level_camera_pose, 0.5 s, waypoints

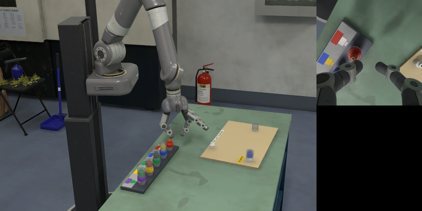R 57 801 1687, 6 100 1, 97 -6 22, 24, tips 0 -25 176, 30 124 157, 0 22 178, -30 124 158. Base. Camera 1718, -1 37 93, 100 3 0
R514700672506600501597494522024t500500500i500500500m500500500r500500500 B500500500

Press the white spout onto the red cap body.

R554702674504600501597496522034t500495500i500501500m500505501r500501500
